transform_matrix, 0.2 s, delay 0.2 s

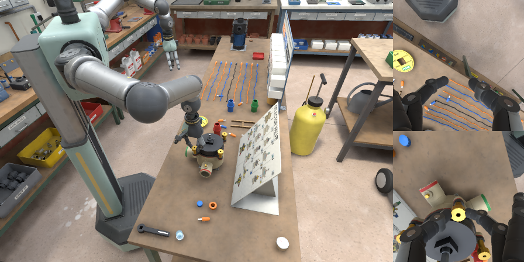R 421 -311 154, 0 0 -100, -60 80 0, 18, tips 0 -19 143, 23 90 139, 0 17 145, -23 90 139. L 455 302 286, 0 1 -100, -1 100 1, 32, tips 0 26 145, 23 -103 129, 0 -24 147, -23 -100 131. Base. Camera 270 -1000 857, 18 74 -65, 96 -27 -5
right matrix: -0.803 -0.596 0.002 0.421 -0.596 0.803 0.003 -0.311 -0.003 0.001 -1.000 0.154; gripper: 0.018; thumb: 0.000 -0.019 0.143; index: 0.023 0.090 0.139; middle: 0.000 0.017 0.145; ring: -0.023 0.090 0.139
left matrix: -1.000 -0.006 0.003 0.455 -0.006 1.000 0.007 0.302 -0.003 0.007 -1.000 0.286; gripper: 0.032; thumb: 0.000 0.026 0.145; index: 0.023 -0.103 0.129; middle: 0.000 -0.024 0.147; ring: -0.023 -0.100 0.131
base: 0.000 0.000 0.000

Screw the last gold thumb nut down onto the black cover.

right matrix: -0.854 -0.520 -0.002 0.422 -0.520 0.854 0.003 -0.310 0.000 0.004 -1.000 0.154; gripper: 0.003; thumb: 0.000 0.007 0.130; index: 0.023 0.088 0.141; middle: 0.000 -0.023 0.120; ring: -0.023 0.085 0.142
left matrix: -1.000 -0.006 0.003 0.455 -0.006 1.000 0.007 0.302 -0.003 0.007 -1.000 0.285; middle: 0.000 -0.024 0.146; ring: -0.023 -0.103 0.128
